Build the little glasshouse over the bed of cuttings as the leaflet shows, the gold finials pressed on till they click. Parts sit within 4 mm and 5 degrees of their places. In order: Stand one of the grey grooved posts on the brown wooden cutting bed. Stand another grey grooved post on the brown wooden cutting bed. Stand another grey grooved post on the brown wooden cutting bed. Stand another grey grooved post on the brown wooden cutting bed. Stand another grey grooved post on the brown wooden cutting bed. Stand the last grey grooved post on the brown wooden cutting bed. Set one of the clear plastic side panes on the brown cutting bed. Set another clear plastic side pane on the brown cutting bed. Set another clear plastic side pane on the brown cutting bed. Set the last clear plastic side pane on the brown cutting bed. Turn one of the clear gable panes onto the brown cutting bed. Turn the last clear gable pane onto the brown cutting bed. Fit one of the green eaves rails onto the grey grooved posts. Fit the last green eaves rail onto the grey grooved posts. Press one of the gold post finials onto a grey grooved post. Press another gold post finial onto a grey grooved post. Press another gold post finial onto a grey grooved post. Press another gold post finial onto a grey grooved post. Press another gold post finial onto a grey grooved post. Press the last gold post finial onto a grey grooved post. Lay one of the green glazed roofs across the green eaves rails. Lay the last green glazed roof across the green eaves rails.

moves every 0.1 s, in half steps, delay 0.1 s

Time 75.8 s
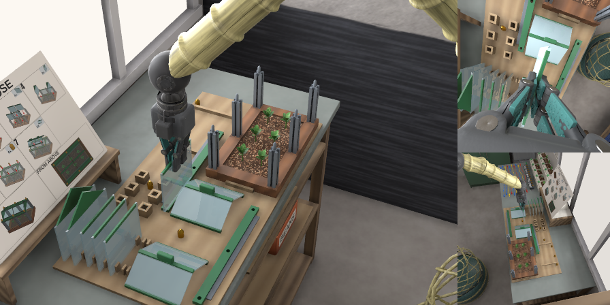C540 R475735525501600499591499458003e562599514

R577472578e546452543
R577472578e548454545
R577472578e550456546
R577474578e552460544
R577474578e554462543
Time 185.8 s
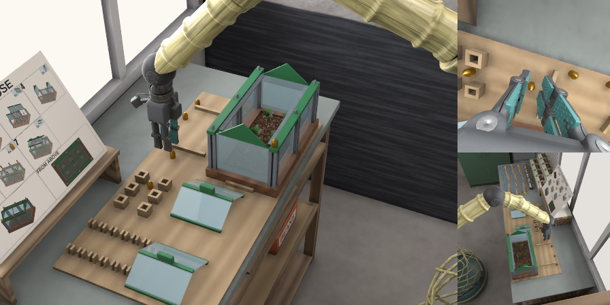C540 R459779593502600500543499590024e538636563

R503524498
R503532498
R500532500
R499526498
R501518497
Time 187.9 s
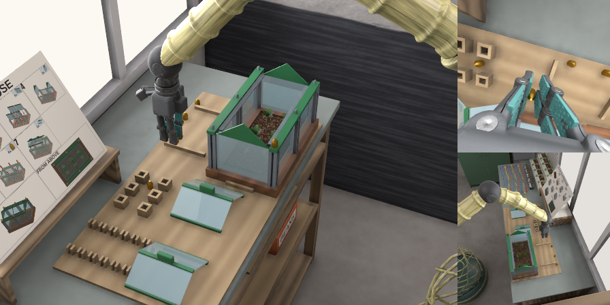C540 R464769590501600500546500589014e542628561

R552412470499514498500
R553416468499514498500
R555418467501514497500
R560422467501514497500
R558432465499514498500
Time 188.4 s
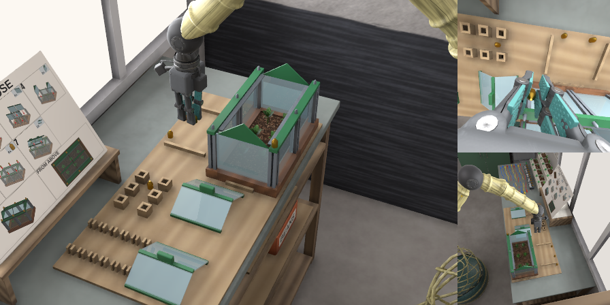C540 R479746581501600500557499582014e556605552

R550458471499514498500
R539486479499512498500
R521514485
R510528493
R503520498
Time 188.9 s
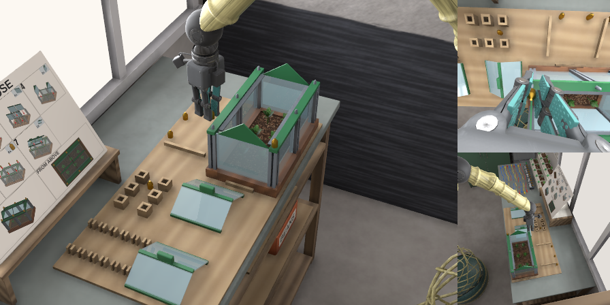C540 R489741575501600500564500577014e565595545

R502506499
hold
hold
R500502500
R500506500502502499500
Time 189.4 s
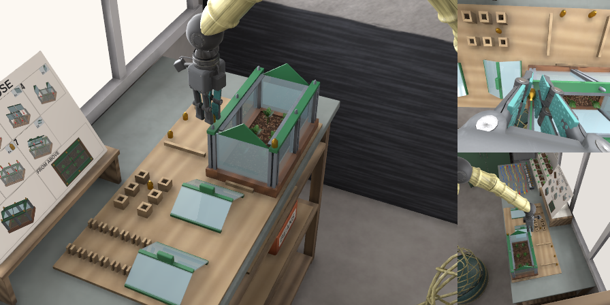C540 R489743575501600499564500577014e564596546

R502508499
R502510496
R501510497
R500510500
R500510500
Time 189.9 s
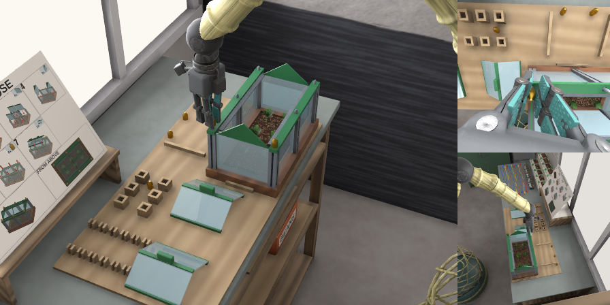C540 R490745575502600500565499576014e562597545

R502510499
R502510499
R500510500
R500508500
R499508498
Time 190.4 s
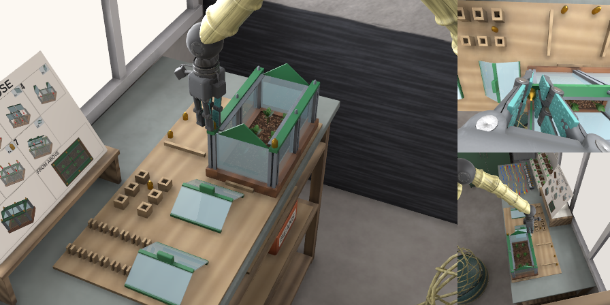C540 R490748575502600500565499576014e561599545

R501510497
R500514500
R500518500
R500520500
R500502500
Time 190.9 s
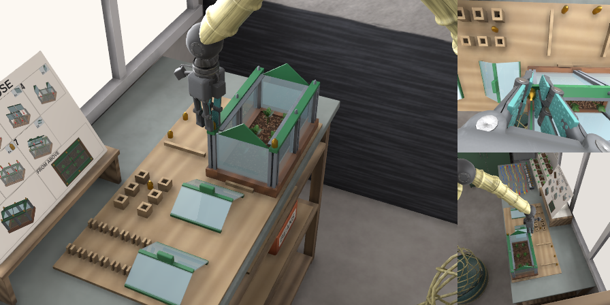C540 R489748575502600500565499576014e561599546

hold
hold
hold
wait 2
R500500500
hold
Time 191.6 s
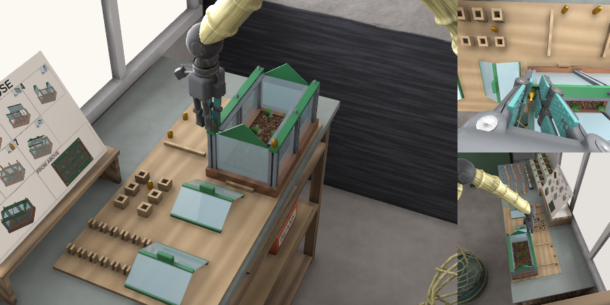C540 R489748575502600500565499576014e561599546

hold
hold
R500500500500500500510
hold
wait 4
R502482499
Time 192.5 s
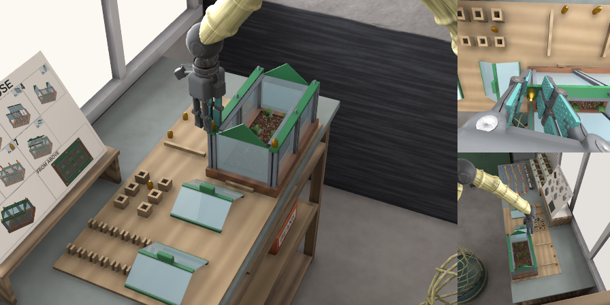C540 R489748575502600500565499576024e561599546

R502462499
R498446501
R494442509500504500500
R479464529500510500500
R465496548500518500500
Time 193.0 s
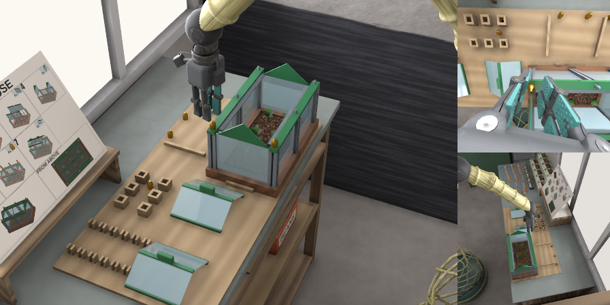C540 R489738576502600500566499575024e566594545

R452528561500522500500
R446550570500524500500
R447558572500526500500
R446562570501526502500
R448564569501526502500
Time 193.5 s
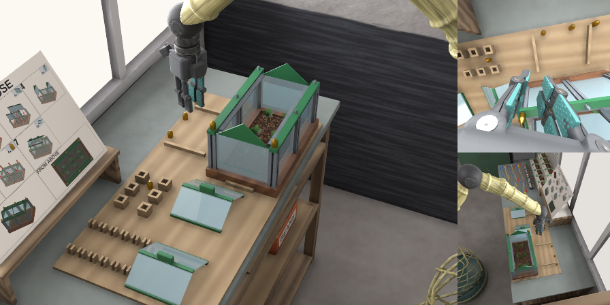C540 R477745593502600499580499561024e555607552

R450564568501526502500
R451568567501524502500
R453574563501522502500
R460580551501520502500
R469582540501516502500
